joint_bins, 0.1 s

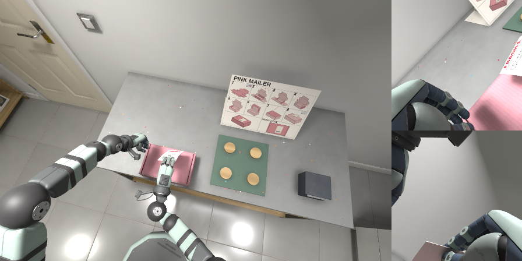R joints 79 0 64 81 -41 63 -92, 600 154 1031, 71 37 -60, 64 2 77, 0, tips 12 34 103, 17 41 105, 4 49 105, -11 48 102. L joints 128 12 -7 85 -10 -16 3, 604 274 992, -16 -23 -96, -97 -13 19, 5, tips 13 -31 105, 18 -48 106, 4 -49 105, -10 -49 102. Torso joints 788. Base. Camera 480 -51 1819, 34 18 -92, 47 -88 0

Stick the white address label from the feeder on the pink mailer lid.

123 122 124 116 128 124 133 0 128 128 128 128 128 128 128 128 128 128 126 128 115 122 131 108 136 115 137 16 128 128 128 128 128 128 128 128 128 128 128 128 128 128 128 128
